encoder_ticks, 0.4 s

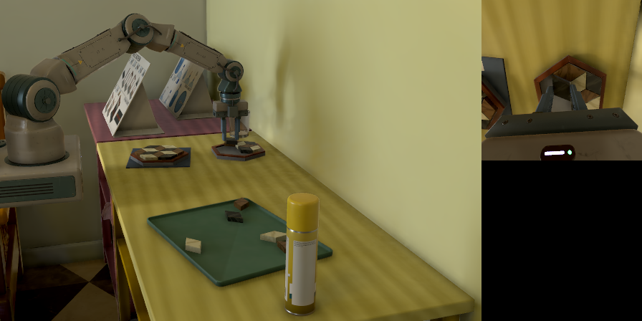R joints -39 64 -28 60 29 62 102, 662 297 52, 0 1 -100, 100 -1 0, 32. Torso joints 523. Base. Camera 182 -1650 592, 24 92 -30, 97 -26 0
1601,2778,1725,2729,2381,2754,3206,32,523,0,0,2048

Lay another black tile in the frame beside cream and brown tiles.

1601,2781,1725,2730,2383,2750,3210,0,523,0,0,2048
